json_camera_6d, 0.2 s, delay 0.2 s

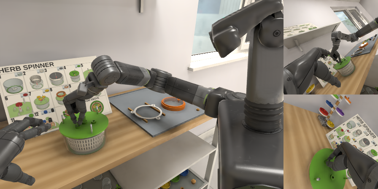R -229 91 647, -8 90 42, -96 -18 21, 0, tips 15 35 125, 17 52 126, 6 43 69, -10 41 61, -21 40 55. L -231 128 408, 10 29 95, -12 95 -27, 96, tips 15 12 123, 21 -106 124, 4 -106 125, -13 -107 122, -28 -104 102. Base. Camera 467, 2 -91 -40
{"right": {"position": [-0.229, 0.091, 0.647], "rotation": [-0.265, 0.386, -0.884, -0.961, -0.183, 0.208], "gripper": 0.000, "thumb": [0.015, 0.035, 0.125], "index": [0.017, 0.052, 0.126], "middle": [0.006, 0.043, 0.069], "ring": [-0.010, 0.041, 0.061], "little": [-0.021, 0.040, 0.055]}, "left": {"position": [-0.231, 0.128, 0.408], "rotation": [0.987, 0.085, -0.133, -0.119, 0.955, -0.273], "gripper": 0.096, "thumb": [0.015, 0.012, 0.123], "index": [0.021, -0.106, 0.124], "middle": [0.004, -0.106, 0.125], "ring": [-0.013, -0.107, 0.122], "little": [-0.028, -0.104, 0.102]}, "base": [0.000, 0.000, 0.000]}

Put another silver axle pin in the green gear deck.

{"right": {"position": [-0.229, 0.089, 0.645], "rotation": [-0.264, 0.386, -0.884, -0.961, -0.181, 0.209], "gripper": 0.000, "thumb": [0.017, 0.044, 0.122], "index": [0.017, 0.046, 0.124], "middle": [0.006, 0.044, 0.068], "ring": [-0.010, 0.041, 0.061], "little": [-0.021, 0.040, 0.055]}, "left": {"position": [-0.231, 0.128, 0.408], "rotation": [0.987, 0.085, -0.133, -0.119, 0.955, -0.273], "gripper": 0.096, "thumb": [0.015, 0.012, 0.123], "index": [0.021, -0.106, 0.124], "middle": [0.004, -0.106, 0.125], "ring": [-0.013, -0.107, 0.122], "little": [-0.028, -0.104, 0.102]}, "base": [0.000, 0.000, 0.000]}
